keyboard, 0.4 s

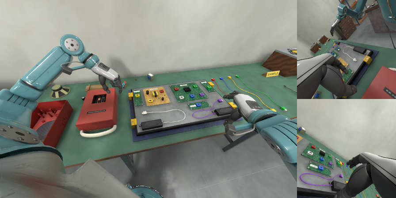R 322 330 253, 12 90 41, 26 -43 87, 96, tips 15 -12 123, 21 106 124, 4 106 125. L -167 325 363, 1 100 -3, -100 1 7, 24, tips 15 -20 125, 15 -74 125, 6 -43 74. Base. Head 29 46. Camera 479, 0 72 69, 100 0 0

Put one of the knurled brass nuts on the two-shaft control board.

B 83 -52 -3.3
